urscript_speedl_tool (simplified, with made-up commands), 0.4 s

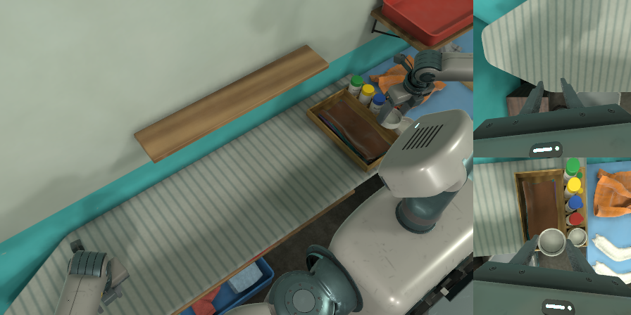R 506 1151 961, -7 98 16, 92 0 38, 71. L -299 1180 380, -7 99 8, 72 0 69, 45. Base. Camera 1312, 1 82 57, 100 -2 0

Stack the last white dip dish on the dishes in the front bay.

right: speedl(in_tool([0.002, 0.128, 0.075, 0.00, -0.01, 0.02]), a=5)
right: rq_move(120)
left: speedl(in_tool([0.000, 0.000, 0.000, 0.00, 0.00, 0.00]), a=5)
left: rq_move(165)
set_base([0.000, 0.000, 0.000])
